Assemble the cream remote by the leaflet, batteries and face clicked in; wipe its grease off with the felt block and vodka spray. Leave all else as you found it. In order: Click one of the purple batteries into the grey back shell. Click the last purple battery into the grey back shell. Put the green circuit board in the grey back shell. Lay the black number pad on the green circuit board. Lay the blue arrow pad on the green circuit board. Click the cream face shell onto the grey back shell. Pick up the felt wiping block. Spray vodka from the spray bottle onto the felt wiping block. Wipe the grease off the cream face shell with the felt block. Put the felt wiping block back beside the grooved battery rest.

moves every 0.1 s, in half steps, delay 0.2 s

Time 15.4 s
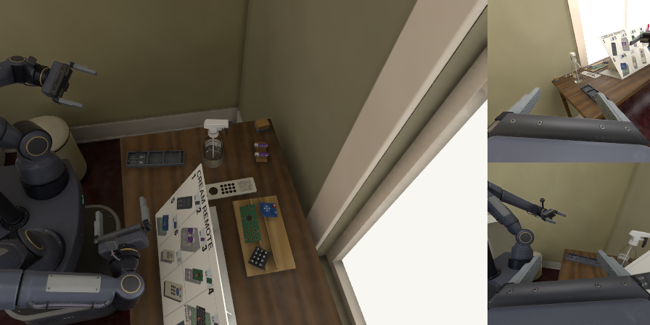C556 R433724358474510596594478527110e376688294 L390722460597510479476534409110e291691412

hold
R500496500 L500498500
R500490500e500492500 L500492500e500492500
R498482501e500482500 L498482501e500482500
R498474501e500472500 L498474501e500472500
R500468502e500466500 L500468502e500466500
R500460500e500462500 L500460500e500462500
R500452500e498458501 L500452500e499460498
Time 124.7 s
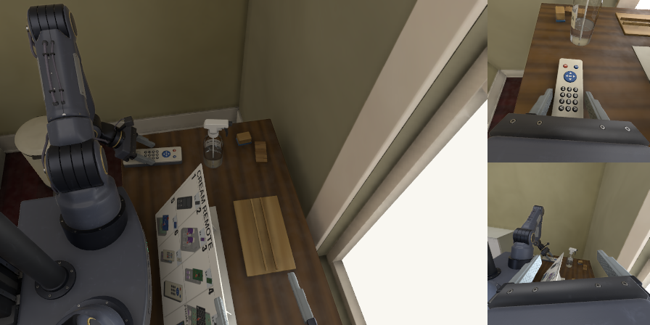C556 R513647286474510596593478528110e457612222 L440761427571570510513500401063e395643434

L500486497
L499492499
hold
hold
hold
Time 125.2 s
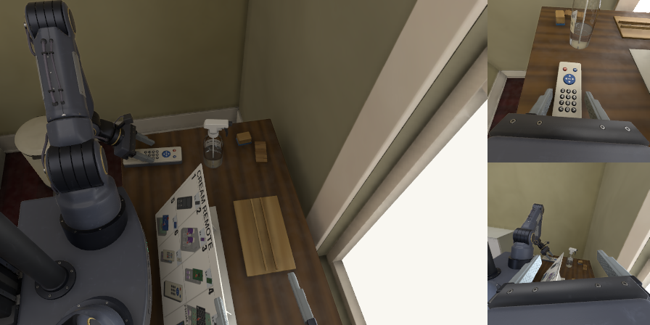C556 R513647286474510596593478528110e457612222 L440759426571570510513500401063e396640433

L500500500500500500476
hold
hold
L499498499
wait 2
L503502500
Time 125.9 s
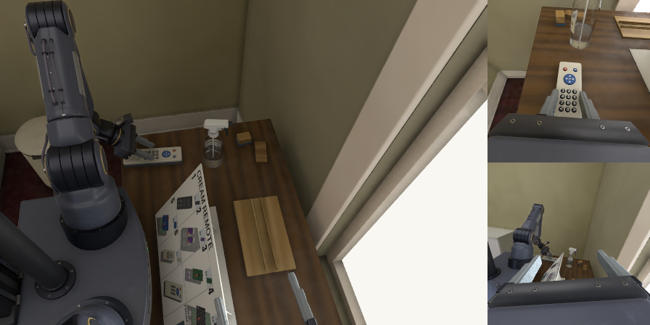C556 R513647286474510596593478528110e457612222 L440759426570570509513500401039e396640433

L506508500
L507516499
L504520499
L503520500
L497526500
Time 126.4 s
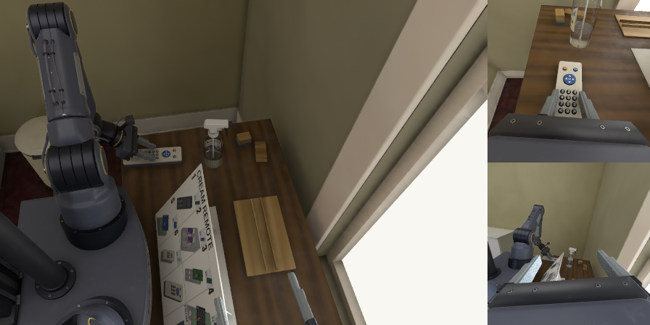C556 R513647286474510596593478528110e457612222 L442761426571570509513500401039e396643435

L496524501
L494512500
L496504501
L499494501
L499490501
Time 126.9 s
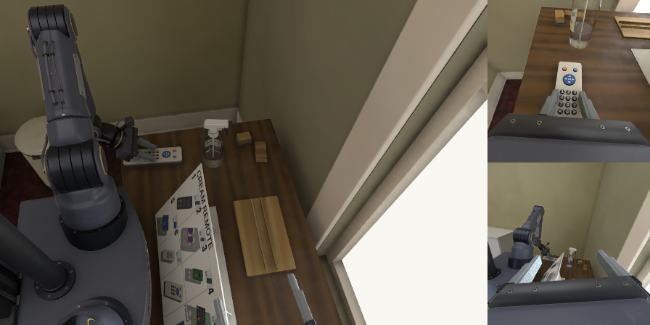C556 R513648286474510596593478528110e457612222 L441761426572569510513500401039e396644435

L499490499
hold
L499498499
hold
L500500500500500500529
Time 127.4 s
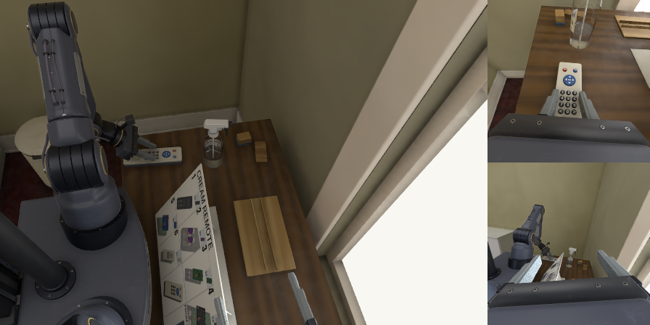C556 R513647286474510596593478528110e457612222 L441760427570570509513500401039e396642434

hold
hold
L499498499
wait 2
L497502500
L496506498
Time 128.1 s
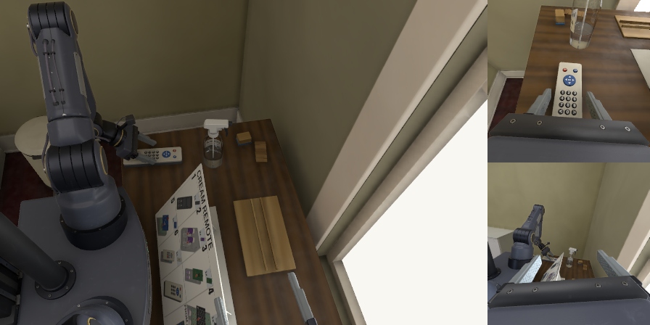C556 R513647286474510596593478528110e457612222 L441760427570570509513500401068e397642434

L496508498
L496510498
L496508498
hold
hold
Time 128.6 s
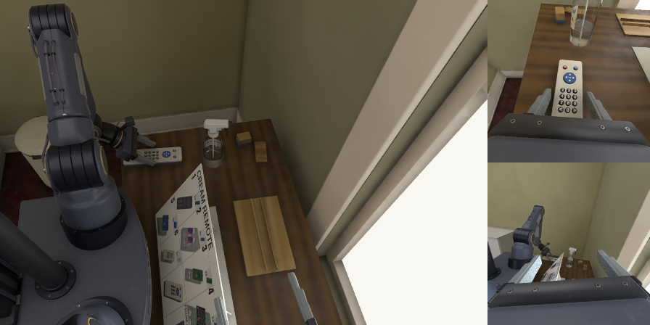C556 R513647286474510596593478528110e457612222 L441762426570570509513500401068e396644435

hold
L500498500500500500479
hold
hold
hold
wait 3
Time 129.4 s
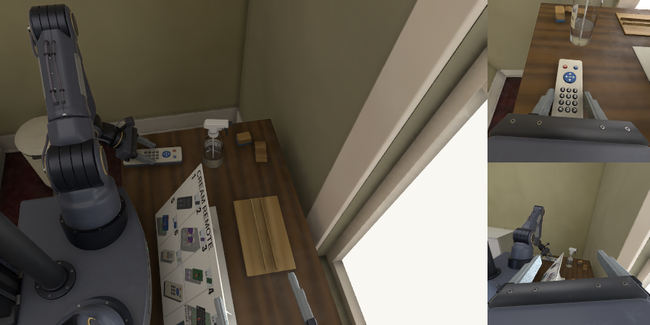C556 R513647286474510596593478528110e457612222 L441762426570570509513500401057e396644435

hold
L499496499
L499490499
L499488499
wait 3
L499504499
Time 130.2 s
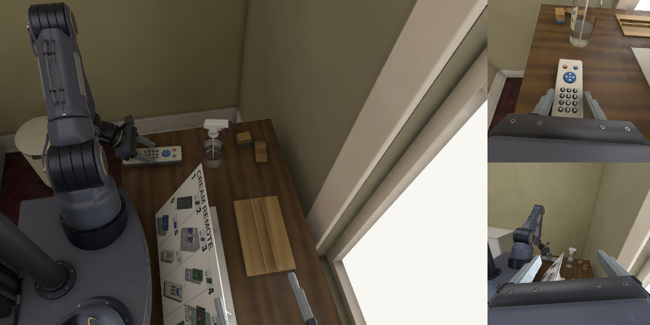C556 R513647286474510596593478528110e457612222 L441761426570570509513500401057e396643434

L499508499
hold
L500502500
hold
hold
L499500499500500500511
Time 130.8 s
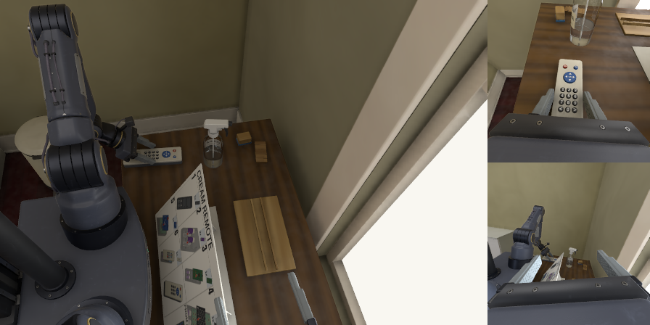C556 R513647286474510596593478528110e457612222 L441762426570570509513500401057e396644435

hold
hold
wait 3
L500496500
L500484500
L501472504
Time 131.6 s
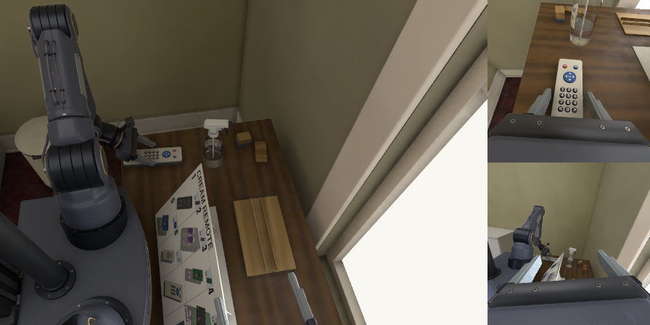C556 R513648286474510596593478528110e457612222 L441762426570570509513500401068e396644435

L512458519500498500500
L528452539
L547454563500496500500
L560466578500494500500e530468483
L570476579501494499500
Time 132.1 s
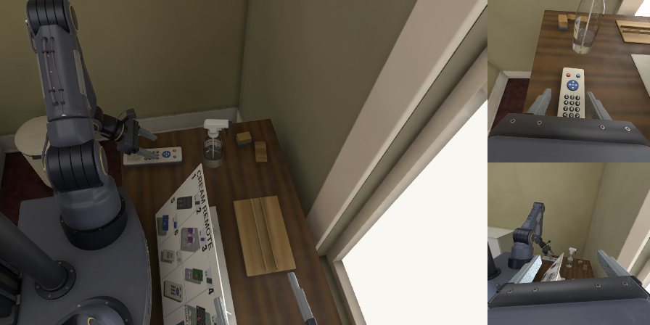C556 R513647286474510596593478528110e457612222 L445753432570571510514500401068e402633429

L574482578501494499500
L579486574500494500500
L581488567500494500500
L587490562501492499500
L592494556501492499500
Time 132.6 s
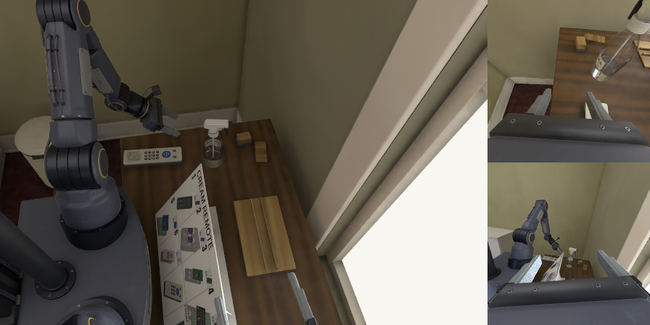C556 R514648286474510596593478528110e457612222 L466748454569571514520500402068e410632430

L596496548500492500500
L597496541500494500500
L599498534500494500500
L604500527501494499500
L607502519501492499500
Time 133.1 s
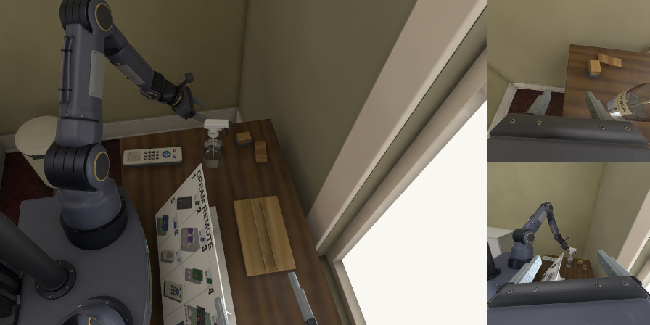C556 R514648286474510596594478528110e457612222 L489748465569570518525500403068e422637433

L606502512500492500500
L603504506501494501500
L603506500503494500500
L599512493500494500500
L591514490500494500500
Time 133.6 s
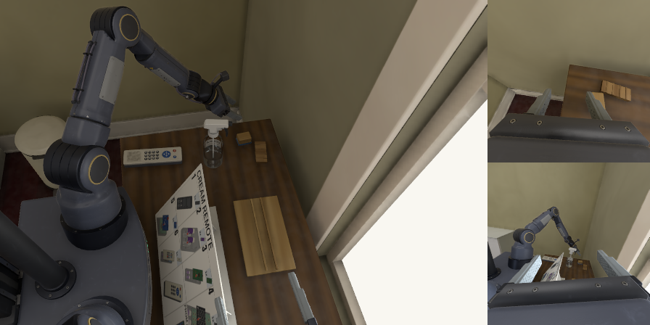C556 R514648286474510596593478528110e457612222 L517749469567571522531500405068e437645435

L565514492
L544512492501498499500
L519508497
L506502497
hold
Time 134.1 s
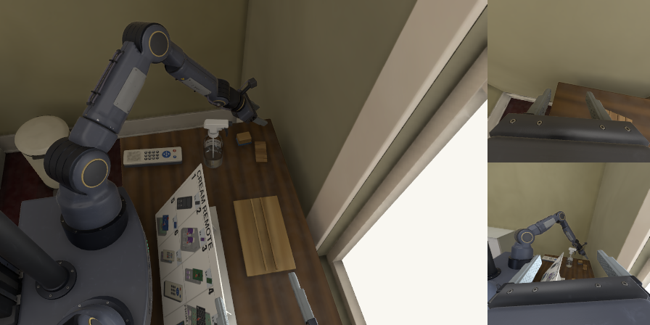C556 R514648286474510596593478528110e457611222 L535753467567570524534500406068e452651432

hold
L497490497500506500503
L496480493499510501500
L493470495499512501500
L493460495500516500500
